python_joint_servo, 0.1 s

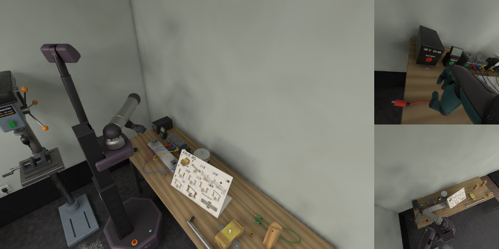R joints -38 80 34 87 74 -69 -13, 409 400 69, 19 15 -97, 86 -50 9, 10, tips 18 29 106, 17 65 107, 6 43 74, -10 40 66, -21 39 60. Torso joints 860. Base. Camera -166 -1117 1229, 50 65 -57, 78 -62 -3
arm.servo_j([-0.664, 1.389, 0.600, 1.523, 1.284, -1.212, -0.228])
arm.gripper.move(0.010)
arm.move_thumb(0.018, 0.029, 0.106)
arm.move_index(0.017, 0.065, 0.107)
arm.move_middle(0.006, 0.043, 0.074)
arm.move_ring(-0.010, 0.040, 0.066)
arm.move_little(-0.021, 0.039, 0.060)
torso.move(0.860)
base.move(0.000, 0.000, 0.000)

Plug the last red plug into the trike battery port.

arm.servo_j([-0.716, 1.453, 0.627, 1.381, 1.312, -1.128, -0.492])
arm.move_index(0.017, 0.066, 0.107)
